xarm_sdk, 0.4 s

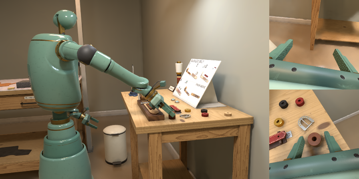R 490 -651 891, 64 -35 -68, -47 -88 1, 54. L 296 225 599, 81 -22 -54, -33 -94 -12, 110. Base. Camera -80 -1557 1201, 38 91 -17, 92 -39 -4
right.set_servo_cartesian([489.7, -650.6, 890.8, 178.9, -46.9, -27.4])
right.set_gripper_position(416)
left.set_servo_cartesian([295.5, 225.5, 599.3, -167.8, -56.7, -29.8])
left.set_gripper_position(850)
base.move(0.0, 0.0, 0.0)

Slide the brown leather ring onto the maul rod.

right.set_servo_cartesian([489.9, -650.3, 881.6, 178.9, -46.9, -27.4])
right.set_gripper_position(184)
left.set_servo_cartesian([295.4, 225.6, 599.3, -167.8, -56.8, -29.8])
base.move(-0.1, 0.3, 0.0)
